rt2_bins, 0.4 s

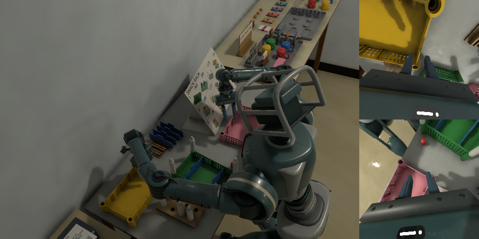R 330 -245 166, -35 38 -85, 74 67 -1, 34. L 553 143 74, -26 0 -96, 0 -100 0, 28. Base. Camera -150 789 1291, 43 -57 -70, -85 -52 -10

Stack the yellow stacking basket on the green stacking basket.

0 128 128 128 128 128 128 177 128 128 110 128 128 128 191 128 128 128
